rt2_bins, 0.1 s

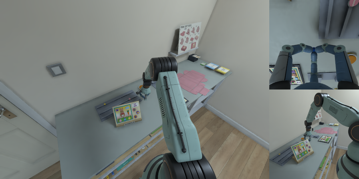R 521 -277 55, 3 1 -100, 86 -51 3, 7, tips 0 -13 132, 10 6 132, -9 5 132. Base. Camera 38 164 769, 60 -41 -68, -56 -83 0

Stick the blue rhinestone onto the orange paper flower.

0 116 109 128 128 128 128 255 128 128 128 128 128 128 128 128 128 128 128 128
